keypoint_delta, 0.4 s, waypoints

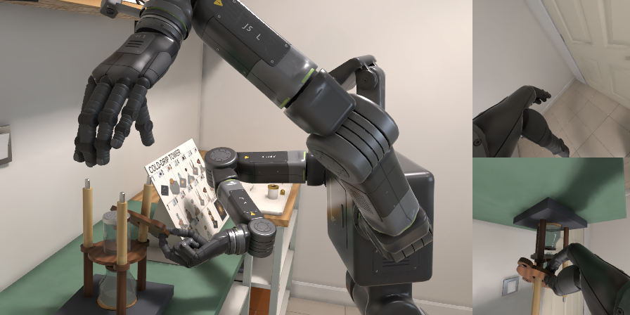R -133 433 1030, -88 -47 5, -41 70 -59, 2, tips 15 37 124, 22 54 125, 9 54 125, -10 43 56, -22 42 51. L -135 130 583, 0 100 0, 44 0 90, 96, tips 15 12 123, 21 -106 124, 4 -106 125, -13 -107 122, -28 -104 102. Base. Camera 597, 1 23 97, 100 -6 0

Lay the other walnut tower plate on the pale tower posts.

R500495501498503497502497502t504533484i498484493m495484491r500500500l500500500 L500500500 B500500500
